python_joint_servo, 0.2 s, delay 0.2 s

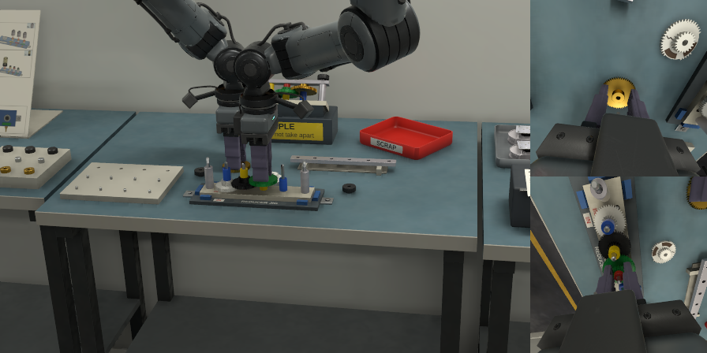R joints 12 6 -43 72 -45 -72 -5, 354 -27 55, 0 0 -100, 100 0 0, 18. L joints 42 -8 -49 14 -36 -43 -19, 498 61 18, 0 0 -100, -100 0 0, 34. Torso joints 685. Base. Camera -1122 -388 693, 89 22 -39, 22 -98 -4
right.servo_j([0.207, 0.112, -0.744, 1.264, -0.784, -1.256, -0.090])
right.gripper.move(0.018)
left.servo_j([0.730, -0.134, -0.856, 0.246, -0.636, -0.744, -0.340])
left.gripper.move(0.034)
torso.move(0.685)
base.move(0.000, 0.000, 0.000)

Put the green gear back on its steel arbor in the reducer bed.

right.servo_j([0.207, 0.113, -0.744, 1.265, -0.784, -1.255, -0.091])
right.gripper.move(0.034)
left.gripper.move(0.000)
